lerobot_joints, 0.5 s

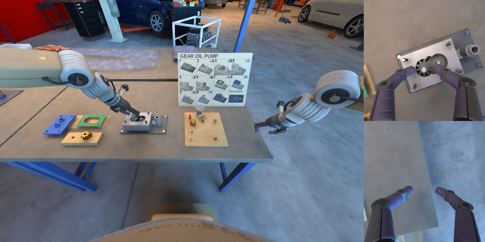R joints 101 56 -107 106 -70 -17 -117, 455 -391 57, 34 -9 -94, -25 -97 0, 44, tips 0 -31 146, 0 30 147. L joints 113 31 -125 90 -48 2 -137, 536 250 84, 36 -12 -93, -31 -95 0, 37, tips 0 27 146, 0 -26 146. Torso joints 430. Base. Head 0 48. Camera 107 -1 517, 67 0 -75, 0 -100 0
{"right_j1.pos": 101.5, "right_j2.pos": 56.0, "right_j3.pos": -107.1, "right_j4.pos": 106.4, "right_j5.pos": -70.0, "right_j6.pos": -16.6, "right_j7.pos": -117.1, "right_grip.pos": 35, "right_thumb_x.pos": 0.0, "right_thumb_y.pos": -30.5, "right_thumb_z.pos": 146.0, "right_index_x.pos": 0.0, "right_index_y.pos": 29.7, "right_index_z.pos": 146.8, "left_j1.pos": 112.7, "left_j2.pos": 31.0, "left_j3.pos": -125.2, "left_j4.pos": 90.4, "left_j5.pos": -48.4, "left_j6.pos": 2.3, "left_j7.pos": -137.4, "left_grip.pos": 29, "left_thumb_x.pos": 0.0, "left_thumb_y.pos": 27.5, "left_thumb_z.pos": 145.6, "left_index_x.pos": 0.0, "left_index_y.pos": -25.7, "left_index_z.pos": 145.8, "t1.pos": 430.1, "forward.pos": 0.0, "left.pos": 0.0, "turn_left.pos": 0.0, "pan.pos": 0.1, "tilt.pos": 48.0}

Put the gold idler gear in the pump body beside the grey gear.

{"right_j1.pos": 101.5, "right_j2.pos": 56.0, "right_j3.pos": -107.1, "right_j4.pos": 106.4, "right_j5.pos": -70.0, "right_j6.pos": -16.6, "right_j7.pos": -117.1, "right_grip.pos": 35, "right_thumb_x.pos": 0.0, "right_thumb_y.pos": -30.9, "right_thumb_z.pos": 145.3, "right_index_x.pos": 0.0, "right_index_y.pos": 30.1, "right_index_z.pos": 146.8, "left_j1.pos": 113.7, "left_j2.pos": 31.3, "left_j3.pos": -124.9, "left_j4.pos": 91.1, "left_j5.pos": -49.2, "left_j6.pos": 2.7, "left_j7.pos": -137.2, "left_grip.pos": 39, "left_thumb_x.pos": 0.0, "left_thumb_y.pos": 34.1, "left_thumb_z.pos": 145.7, "left_index_x.pos": 0.0, "left_index_y.pos": -33.6, "left_index_z.pos": 145.9, "t1.pos": 430.1, "forward.pos": -0.1, "left.pos": -0.3, "turn_left.pos": 0.0, "pan.pos": 0.2, "tilt.pos": 48.0}
